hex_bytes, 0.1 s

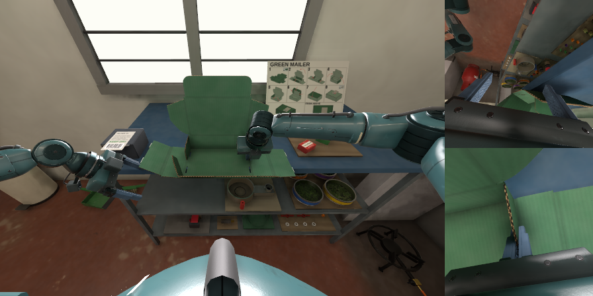R 105 406 431, -1 92 39, 100 -1 3, 3. L -268 397 307, 58 78 23, -21 -13 97, 100. Base. Head 0 40. Camera 1244, 0 64 77, 100 0 0

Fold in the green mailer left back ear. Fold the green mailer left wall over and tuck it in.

800800800800800800FFF7298137AC78B89A86217A800800800800800
